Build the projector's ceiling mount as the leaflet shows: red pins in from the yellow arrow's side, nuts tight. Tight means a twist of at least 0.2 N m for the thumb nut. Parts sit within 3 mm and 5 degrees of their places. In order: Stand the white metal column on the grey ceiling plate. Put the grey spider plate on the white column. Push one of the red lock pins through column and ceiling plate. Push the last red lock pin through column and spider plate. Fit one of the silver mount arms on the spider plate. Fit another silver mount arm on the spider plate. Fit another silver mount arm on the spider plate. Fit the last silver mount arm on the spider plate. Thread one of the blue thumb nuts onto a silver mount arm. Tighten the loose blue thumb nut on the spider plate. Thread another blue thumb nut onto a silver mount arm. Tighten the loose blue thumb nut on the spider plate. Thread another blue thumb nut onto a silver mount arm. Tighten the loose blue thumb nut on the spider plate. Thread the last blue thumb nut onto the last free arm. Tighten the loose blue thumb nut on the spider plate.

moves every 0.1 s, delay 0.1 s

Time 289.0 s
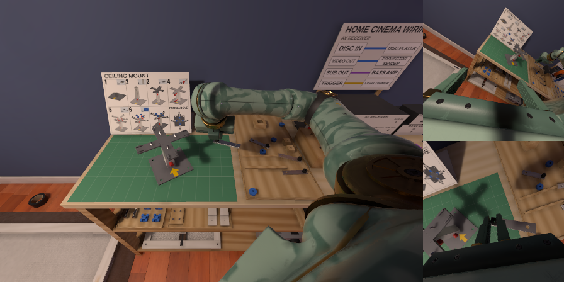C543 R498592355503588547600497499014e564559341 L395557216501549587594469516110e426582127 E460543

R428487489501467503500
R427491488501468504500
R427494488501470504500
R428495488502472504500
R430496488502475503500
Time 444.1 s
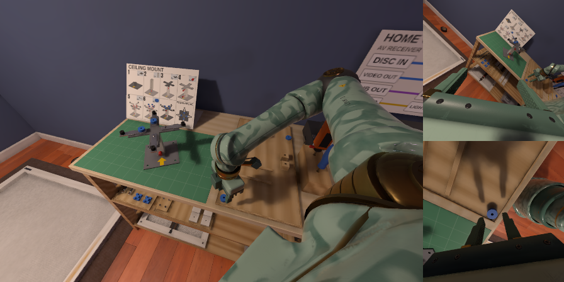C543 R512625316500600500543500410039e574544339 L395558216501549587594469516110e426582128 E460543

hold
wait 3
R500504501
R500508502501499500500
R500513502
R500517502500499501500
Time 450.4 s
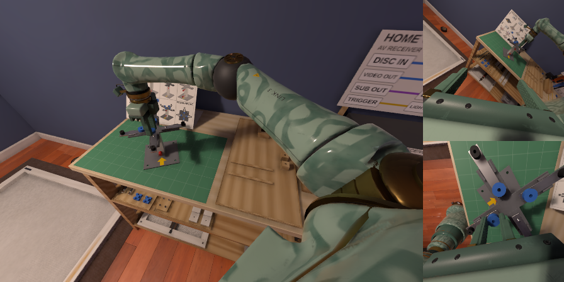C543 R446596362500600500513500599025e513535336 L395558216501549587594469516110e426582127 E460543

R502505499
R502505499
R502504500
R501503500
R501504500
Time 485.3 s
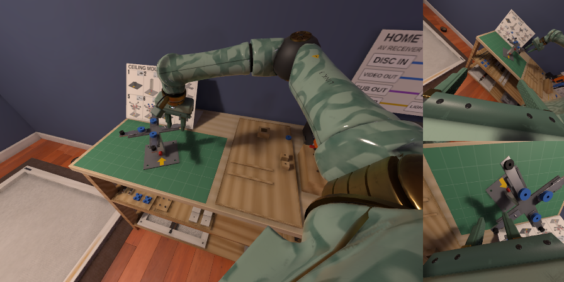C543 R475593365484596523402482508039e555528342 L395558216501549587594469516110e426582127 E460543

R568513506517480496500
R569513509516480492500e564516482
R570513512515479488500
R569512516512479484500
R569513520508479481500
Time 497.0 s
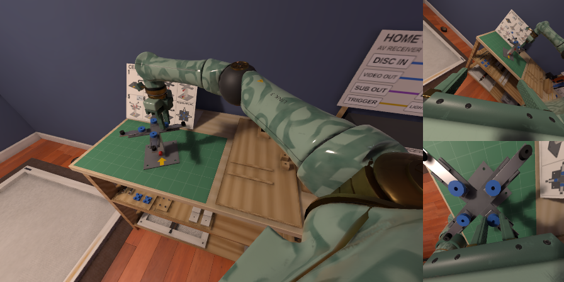C543 R455598376500600500544500590025e516539338 L395558216501549587594469516110e426582128 E460543

R500500501500553501500e498492500
R500500501500557501500
R500500500501557500500
R500500500501557500500
R500500500500558500500e499492497
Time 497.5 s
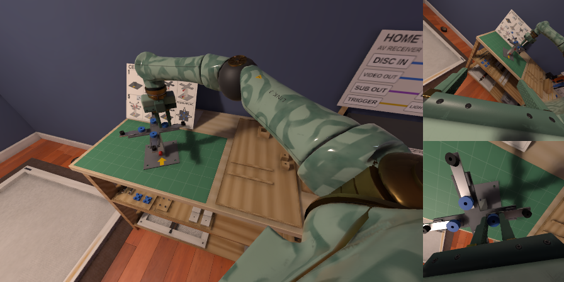C543 R455598376500600500600500510025e516536337 L395558216501549587594469516110e426582128 E460543

R500500500500558500500
R500500500500558500500
R500500500500557501500
R500500500500557501500e501501501
R500500500500558500500
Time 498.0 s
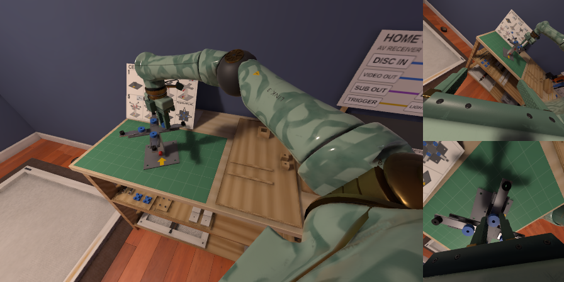C543 R455598376500600500557500418025e515534337 L395558216501549587594469516110e426582128 E460543

R500500500500558501500e500501501
R500500500501558501500
R500500501500558501500e500502501
R500500501500558501500
R500500500500558501500
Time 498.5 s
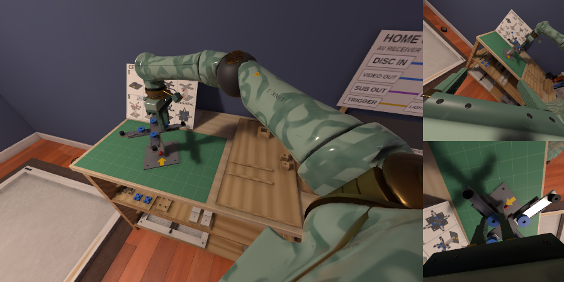C543 R455598376500600500456500410025e515534337 L395558216501549587594469516110e426582128 E460543

R500500500501557500500e500500500
R500500500500557500500
R500500501500558501500e500503501
R500500501501558501500
R501500500501558501500
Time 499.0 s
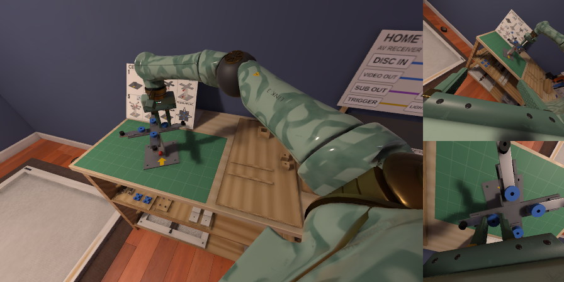C543 R455599376500600500400500505025e515534337 L395558216501549587594469516110e426582128 E460543

R501500500500558500500e500500500
R500500500500557500500
R500500500500556501500e501502501
R500500500500549501500
R500500501500539501500
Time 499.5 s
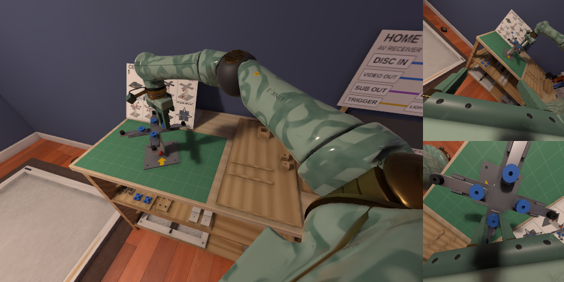C543 R455599376500600500448500585025e515534337 L395558216501549587594469516110e426582128 E460543

R500500500501522500500
hold
hold
R500500501500500501500
hold
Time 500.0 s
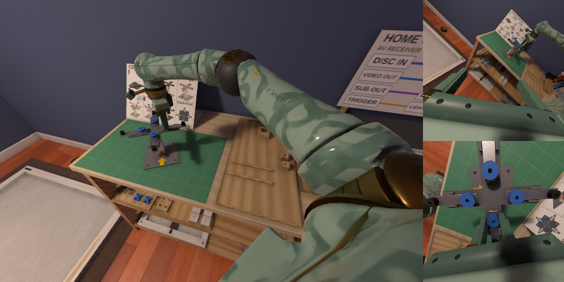C543 R455599376500600500459500591025e514533336 L395558216501549587594469516110e426582128 E460543

hold
R500500500501500500512
hold
hold
R501499500500500500500
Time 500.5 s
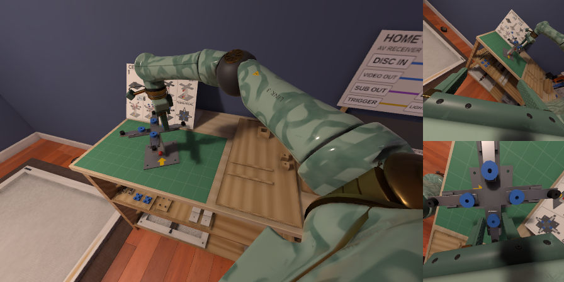C543 R455599376500600501459500591037e515533336 L395558216501549587594469516110e426582128 E460543

R501499500500495500500
R500500500500481500500
R500500500500466500500
R500500500500453500500
R500500499500445499500
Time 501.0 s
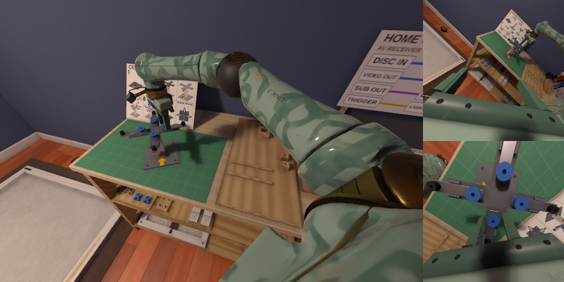C543 R455599376500600500417500556037e515535337 L395558216501549587594469516110e426582128 E460543

R500500499500442499500e499506501
R500499500500442499500
R501499500500442500500
R501500500500442500500
R501500500500442499500
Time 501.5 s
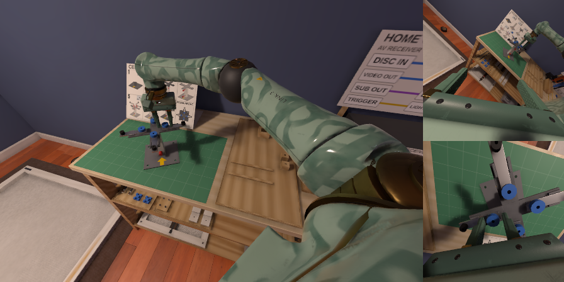C543 R455598376500600500407500464037e516539338 L395558216501549587594469516110e426582128 E460543

R500500499500442499500e499504500
R499499499500442500500
R500499500500442500500
R501500500500442499500
R500500499500442499500
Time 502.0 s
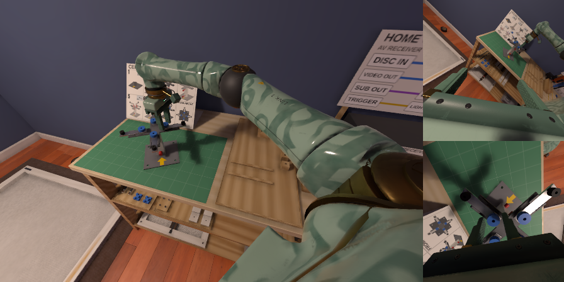C543 R455598376500600500487500401037e516542338 L395557216501549587594469516110e426582127 E460543

R500500499500442500500
R500499500501442500500e502503500
R501500500501442500500
R500500500500442499500
R500500500500442499500
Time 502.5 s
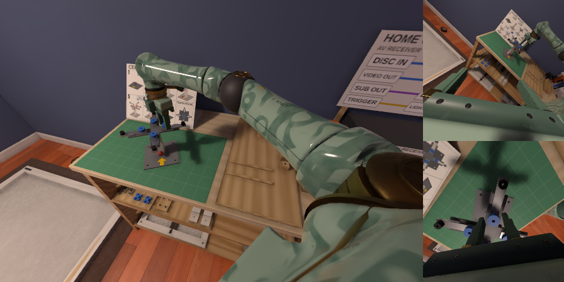C543 R455599376501600500586499450037e516545338 L395558216501549587594469516110e426582128 E460543

R500500500500442500500
R501499500500442500500
R501499500500442500500e500503500
R500500500501442500500
R499499500501445500500
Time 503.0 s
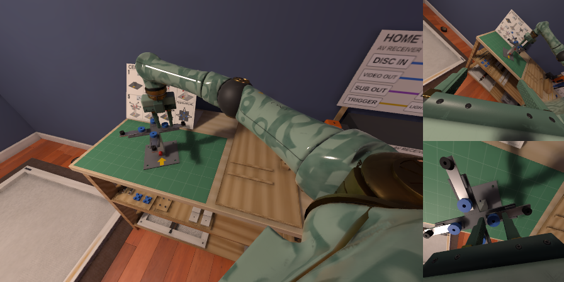C543 R455599376500600500591500542037e516548337 L395558216501549587594469516110e426582128 E460543

R500500499500453500500
R501500499500466500463
R500500500500483500500
R500499500
hold
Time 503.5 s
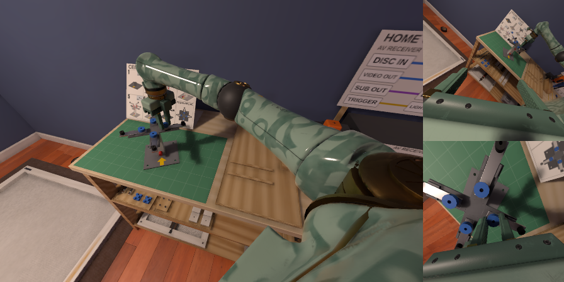C543 R455599376500600500559500581025e516550337 L395558216501549587594469516110e426582127 E460543

R500499500500506500500
R500499500500519500500
R500499499500534500500
R500499499500548500500e502493501
R500499500500555501500
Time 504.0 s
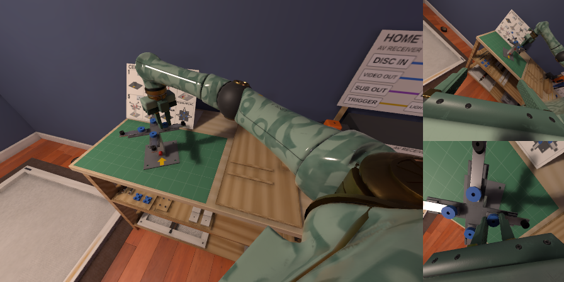C543 R455599376500600500588500547024e516548337 L395558216501549587594469516110e426582127 E460543

R501499500500558501500
R500499500500558500500
R500499500500559500500
R500499500500559501500
R501500500500559501500e502492501
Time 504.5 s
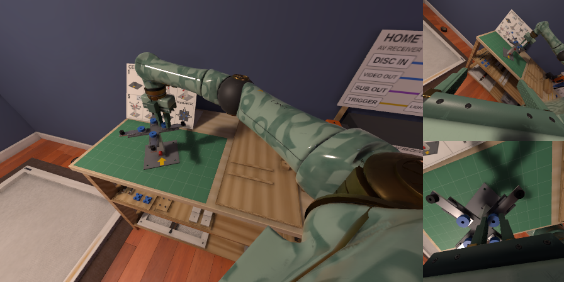C543 R455599376501600500583500445024e516546338 L395558216501549587594469516110e426582128 E460543

R501499500500558501500
R500499500500558500500
R500499500500559500500
R500499500500559501500
R501500500500559501500
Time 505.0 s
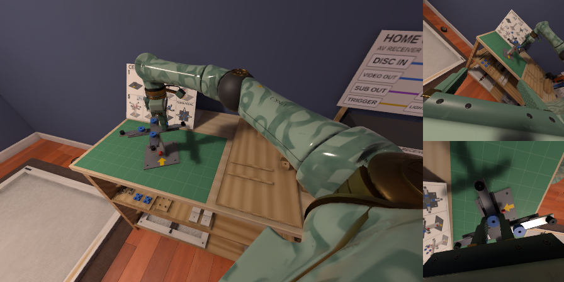C543 R455599376500600500491500400024e516543338 L395558216501549587594469516110e426582128 E460543

R501500500500558501500e502491501
R500499500500558500500
R500499500500559500500
R500500500500559501500
R501500500501558501500
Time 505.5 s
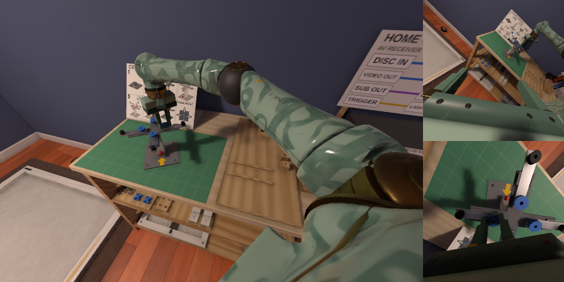C543 R455599376500600500404500471024e516539338 L395558216501549587594469516110e426582128 E460543

R500500501500558501500
R500499501500559501500e498491499
R500499500501559501500
R500500500501558501500
R500500501500555501500
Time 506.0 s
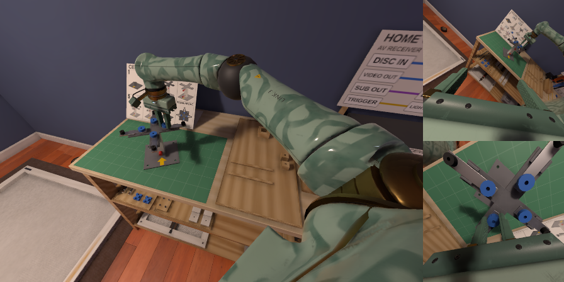C543 R455599376500600500422500562024e515535337 L395558216501549587594469516110e426582128 E460543

R500499501500547500500
R500499501501534500500
R500499500501517500500
R501500500501506501500
hold
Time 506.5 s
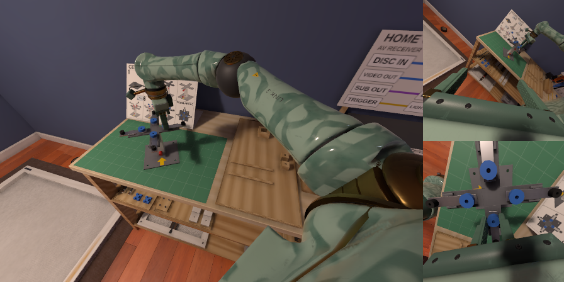C543 R455599376500600500462500593024e515534337 L395558216501549587594469516110e426582128 E460543

hold
R500499501501499500513
hold
R500500500500500500500
hold
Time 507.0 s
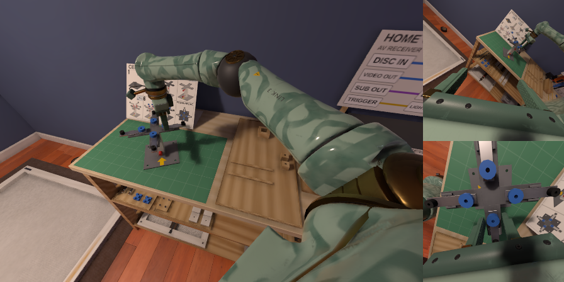C543 R455599376500600500462500593037e515534337 L395558216501549587594469516110e426582128 E460543

hold
R500499500501491500500
R501499500500476500500e500499500
R501499500500461500500
R500499500500450500500
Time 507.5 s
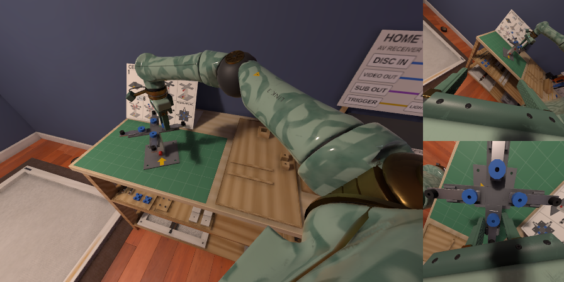C543 R455599376500600500435500576037e515534337 L395558216501549587594469516110e426582128 E460543

R500500499500444499500
R500500499500442499500
R500500500500442500500
R501500500500442500500
R501500500500442499500e500504500
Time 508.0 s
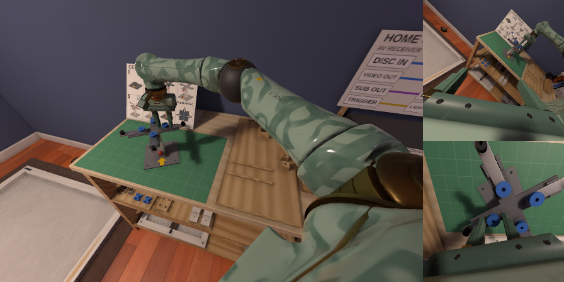C543 R455599376500600500402500482037e516539338 L395558216501549587594469516110e426582128 E460543

R500500500500442499500
R499499499500442500500
R500499499500442500500
R501500500500442499500
R500500500501442499500
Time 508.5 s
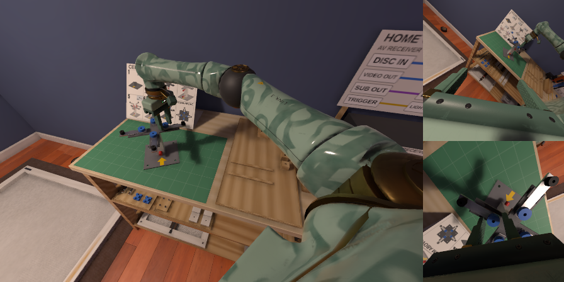C543 R455599376500600500469500405037e516542338 L395558216501549587594469516110e426582127 E460543

R500500500501441500500e502504501
R501499500500442500500
R500499499500442499500
R500500499500442499500
R500500500500442500500
